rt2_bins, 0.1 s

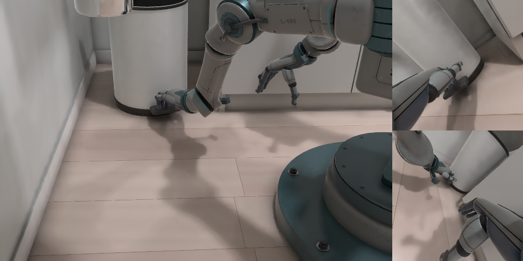R 392 -185 133, 0 0 -100, 99 -11 0, 93, tips 15 -10 122, 21 103 119, 4 105 123, -13 105 119, -28 101 98. L 659 -70 37, 38 -18 -91, -82 38 -42, 0, tips 65 -96 79, 23 -89 110, 4 -87 117, -14 -87 111, -33 -77 96. Camera -19 877 660, 47 -73 -50, -84 -55 2

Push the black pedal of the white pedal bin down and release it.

0 128 128 128 128 128 128 0 128 128 128 128 128 128 128 128 128 128 128 128 128 128 128 123 131 136 128 128 128 255 128 128 128 128 128 128 128 127 128 128 128 128 128 128 128
